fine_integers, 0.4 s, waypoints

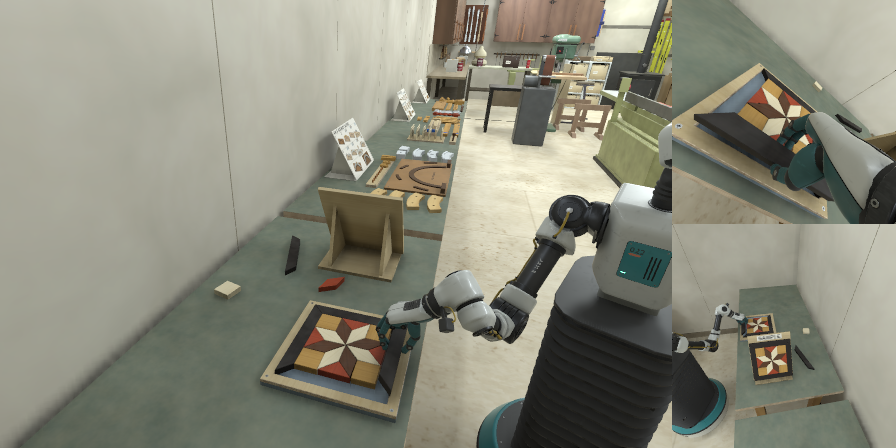R 550 -396 66, 4 -11 -99, 39 -91 11, 30, tips 16 25 124, 24 70 125, 6 70 125, -10 42 56, -22 42 51. Base. Camera 1211 -28 745, -69 -59 -43, -65 76 1
55026,-39646,6639,29677,6064,280,2965,1552,2518,12407,2411,6983,12547,584,6982,12534,-994,4233,5612,-2168,4151,5076,0,0,0

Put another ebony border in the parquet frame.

55024,-39688,6654,29720,5830,329,1573,1636,3829,12120,2275,6208,12338,607,6198,12230,-1007,4259,5601,-2056,3973,5231,-49,-42,5
